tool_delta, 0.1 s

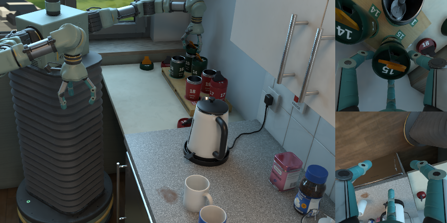R -289 702 1236, 0 100 0, 54 0 84, 96, tips 0 -57 147, 48 28 147, -48 28 147. L 200 803 2083, 0 100 0, -100 0 6, 78, tips 0 50 146, 42 -25 146, -37 -21 146. Base. Camera 1827, 3 51 86, 100 -6 0

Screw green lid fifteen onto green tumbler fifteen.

R500500500500500500501t500500500i500500500m500500500 L500501518500500500485t500469492i463524486m537519485 B500500500
